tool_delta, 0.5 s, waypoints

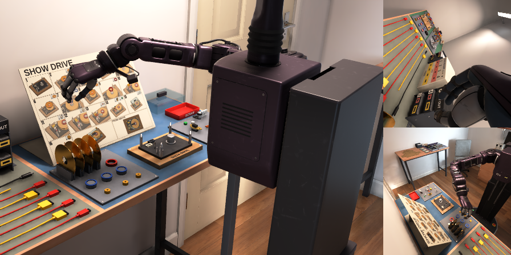R -286 508 1268, -46 88 14, -71 -27 -65, 15, tips 12 25 104, 20 53 106, 5 53 105, -8 34 56, -18 33 50. Base. Camera 754, 2 41 91, 100 -6 0

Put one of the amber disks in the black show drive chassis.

R527424516524511477501t500500500i500500500m500500500l501500499 B500500500
